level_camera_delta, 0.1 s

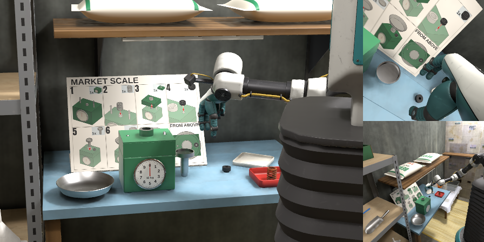R 85 472 1694, 1 100 0, -27 0 96, 63, tips 15 8 124, 24 85 126, 6 85 125, -10 40 66, -21 39 59. Base. Camera 620, 0 26 97, 100 -1 0

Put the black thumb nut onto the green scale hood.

R532540526499495501501t500500500i500500500m500500500r500500500l500500500 B500500500
